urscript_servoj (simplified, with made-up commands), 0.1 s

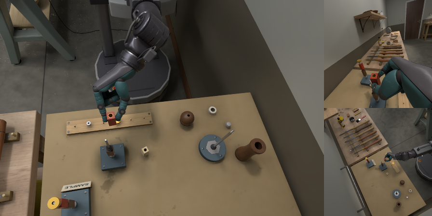R joints 5 108 172 -41 -66 109, 818 -180 1129, 74 -6 -67, -8 -100 0, 0, tips 15 35 121, 15 65 123, 7 33 71, -8 29 64, -17 31 56. Torso joints 555. Base. Camera 1041 -157 1616, -41 20 -89, 22 97 11
servoj([0.0925, 1.8770, 0.172, -0.7084, -1.1493, 1.9042])
rq_move(255)
set_thumb([0.015, 0.035, 0.121])
set_index([0.015, 0.065, 0.123])
set_middle([0.007, 0.033, 0.071])
set_ring([-0.008, 0.029, 0.064])
set_little([-0.017, 0.031, 0.056])
set_torso([0.555])
set_base([0.000, 0.000, 0.0000])

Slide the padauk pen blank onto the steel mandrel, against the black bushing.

servoj([0.1093, 1.8605, 0.201, -0.7168, -1.1387, 1.9203])
rq_move(254)
set_thumb([0.015, 0.042, 0.119])
set_index([0.016, 0.058, 0.121])
set_middle([0.007, 0.032, 0.071])
set_ring([-0.008, 0.029, 0.063])
set_little([-0.016, 0.031, 0.057])
